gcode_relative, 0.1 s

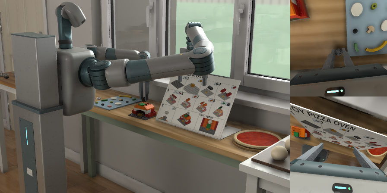R 543 -374 242, 0 0 -100, 13 -99 0, 128. L 684 97 36, 0 0 -100, -5 100 0, 30. Base. Camera -1018 -1534 692, 70 67 -26, 69 -72 0

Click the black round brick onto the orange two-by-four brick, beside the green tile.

T2 G91 G1 X-13.2 Y-14.1 Z10.0 A0.0 B-0.1 C1.3 S18.9
